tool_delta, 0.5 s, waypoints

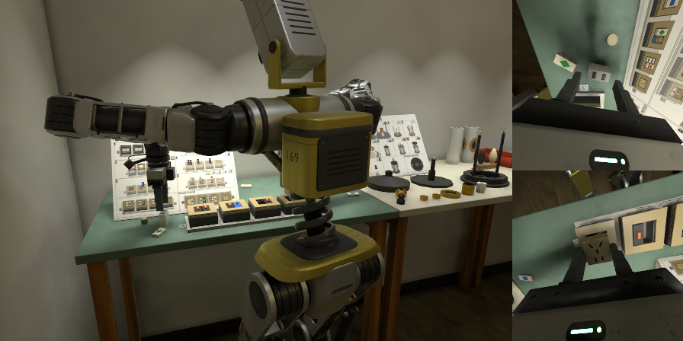R 117 317 1039, 3 99 -12, -96 0 -28, 44. L -300 357 958, 0 100 0, -5 0 100, 59. Base. Camera 429, 0 26 97, 100 2 0

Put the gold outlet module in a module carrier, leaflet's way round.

R499500512500500500489 L500500500500500500500 B500500500
